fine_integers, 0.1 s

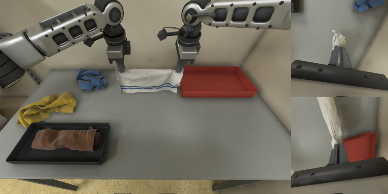R 540 -137 184, 15 0 -99, 99 -1 15, 3. L 542 96 185, 15 0 -99, 99 -1 15, 8. Base. Head 0 49. Camera 118 0 488, 66 0 -75, 0 -100 0
54026,-13725,18373,21544,21306,1575,309,54221,9601,18486,21515,21353,1553,825,0,0,0,-11,8497

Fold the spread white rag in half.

54684,-13726,17466,21355,21118,1936,452,54870,9601,17477,21279,21116,2003,559,0,-1,-2,-11,8526
